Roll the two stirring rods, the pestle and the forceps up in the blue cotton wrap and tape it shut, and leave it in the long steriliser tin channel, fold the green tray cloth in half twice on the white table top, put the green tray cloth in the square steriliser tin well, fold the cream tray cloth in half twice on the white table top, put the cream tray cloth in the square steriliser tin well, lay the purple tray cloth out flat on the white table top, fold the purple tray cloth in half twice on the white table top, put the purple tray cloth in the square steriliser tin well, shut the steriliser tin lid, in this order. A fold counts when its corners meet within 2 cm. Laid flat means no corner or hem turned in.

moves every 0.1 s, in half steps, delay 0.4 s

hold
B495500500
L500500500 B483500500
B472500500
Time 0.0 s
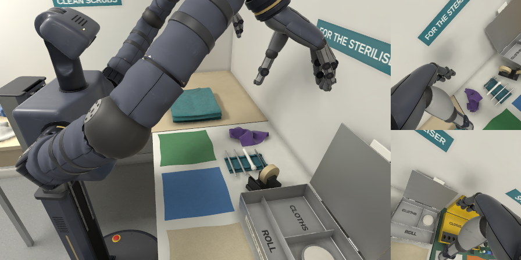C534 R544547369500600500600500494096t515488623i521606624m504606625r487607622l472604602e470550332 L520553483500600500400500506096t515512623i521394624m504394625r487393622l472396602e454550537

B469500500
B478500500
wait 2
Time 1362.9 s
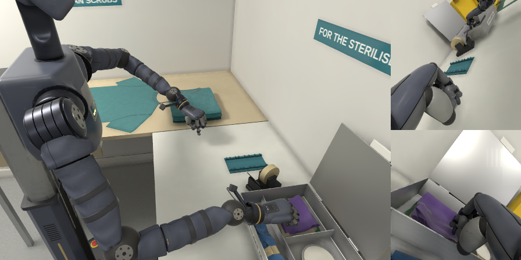C534 R572675386559580511579440514000t521544580i518548625m506543574r490540566l478539560e452645344 L500670503529593476429538560000t522456580i518452625m506456574r490460566l478461560e406600561

R500512500
R500514500500500500500
R500516500t501498501
hold
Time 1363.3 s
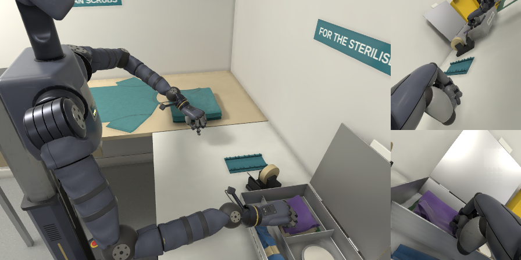C534 R572677386561579510578438513000t521545580i518548625m506543574r490540566l478539560e450648347 L500670503529593476429538560000t522456580i518452625m506456574r490460566l478461560e406600561

R500516500500500500500
R500516500t501497502
hold
hold
R502516500t501496502
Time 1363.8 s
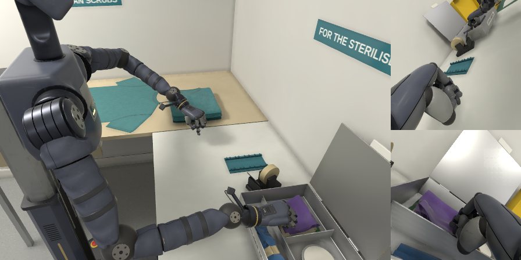C534 R571677386561579511577438514000t521546579i518548625m506543574r490540566l478539560e450648347 L500670503529593476429538560000t522456580i518452625m506456574r490460566l478461560e406600561

R504516498
R506516497
R506518495t500496502
R506518495
R508518495
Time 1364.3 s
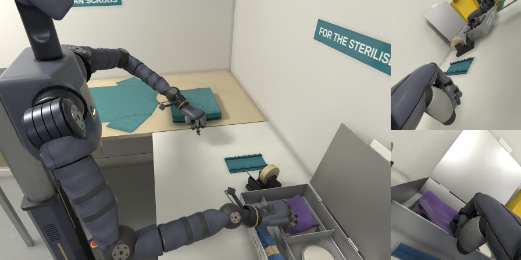C534 R572677386561579511578438514000t521545580i518548625m506543574r490540566l478539560e450648347 L500670503529593476429538560000t522456580i518452625m506456574r490460566l478461560e406600561

R508518495t499497502
R507518493
R507518493
R507518493
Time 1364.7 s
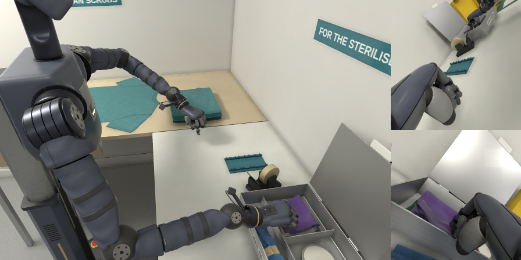C534 R572677386561579511578438514000t522544580i518548625m506543574r490540566l478539560e451647346 L499670503529593476429538560000t522456580i518452625m506456574r490460566l478461560e406600561

Rt498498502
hold
hold
hold
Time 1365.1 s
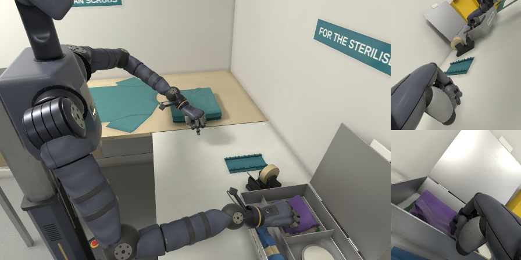C534 R573677385561579511578439514000t522544580i518548625m506543574r490540566l478539560e452647346 L500670503529593476429538560000t522456580i518452625m506456574r490460566l478461560e406600561

R501512494498500500500
R501508494498500502500
R502502496498500504500t499498502
R500498498500500504500
R500494500500498504500t500499501
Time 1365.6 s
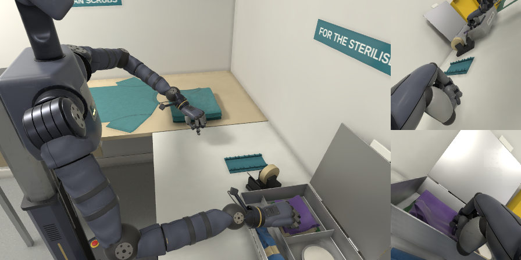C534 R574677385560579511578439513000t521544580i518548625m506543574r490540566l478539560e452647347 L500670503529593476429538560000t522456580i518452625m506456574r490460566l478461560e406600561

R498490502498498504500
R498490500498500504500t501501499
R498496500498500504500
R500498502500500504500t501502498
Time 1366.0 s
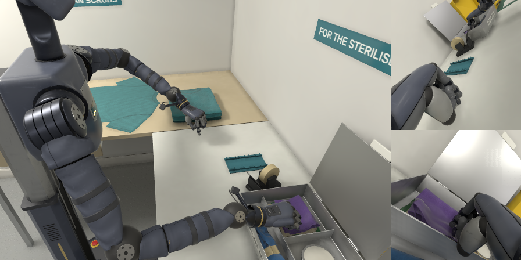C534 R574677385557581510580442514000t520543582i518548625m506543574r490540566l478539560e453645345 L500670503529593476429538560000t522456580i518452625m506456574r490460566l478461560e406600561

R500498502500500504500t500501499
R498498502498500504500
R498500502498500504500
R498500500500500504500
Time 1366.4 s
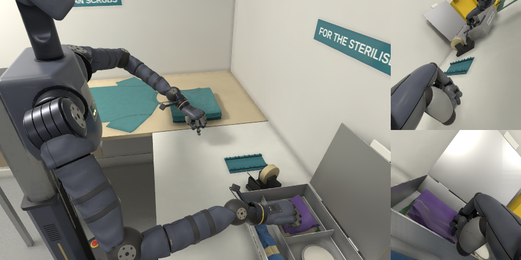C534 R573676385555583509582445515000t521543581i518548625m506543574r490540566l478539560e455643342 L500670503529593476429538560000t522456580i518452625m506456574r490460566l478461560e406600561

R498500500500500504500
R498500502498500504500
R500500502498500504500
R500500500498500504500
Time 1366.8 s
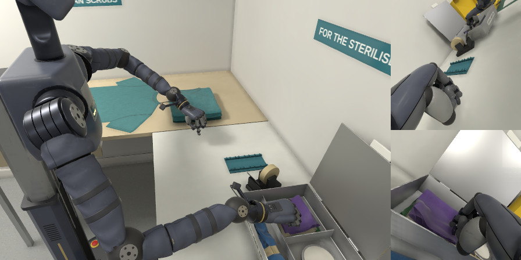C534 R573676385552585509584447515000t521544580i518548625m506543574r490540566l478539560e456642341 L500670503529593476429538560000t522456580i518452625m506456574r490460566l478461560e406600561

R498500500498500504500
R498500502500500504500
R498500502500500504500
R498500500498500504500
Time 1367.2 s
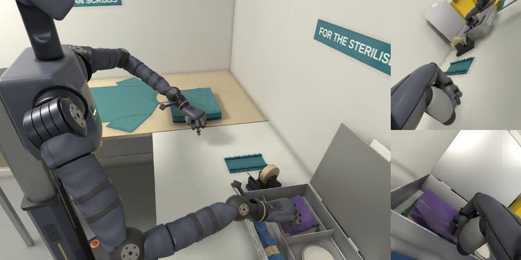C534 R573676386549587508585450515000t521544580i518548625m506543574r490540566l478539560e457641340 L500670503529593476429538560000t522456580i518452625m506456574r490460566l478461560e406600561

R498500500498500504500
R500500502500500504500
R500498502500500504500
hold
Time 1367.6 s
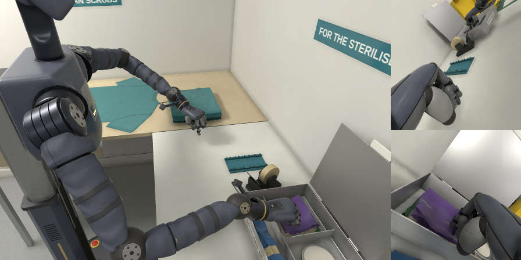C534 R572676386547588508587453515000t521544580i518548625m506543574r490540566l478539560e458640339 L500670503529593476429538560000t522456580i518452625m506456574r490460566l478461560e406600561

hold
hold
R506502501500500502500
R514504503
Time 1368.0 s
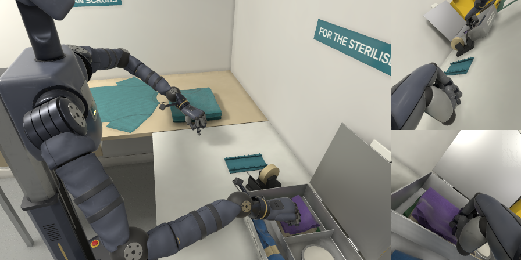C534 R572676386544589507588455515000t521544580i518548625m506543574r490540566l478539560e459639339 L500670503529593476429538560000t522456580i518452625m506456574r490460566l478461560e406600561

R517504504
R515504505498500502500
R512504503
R508506501
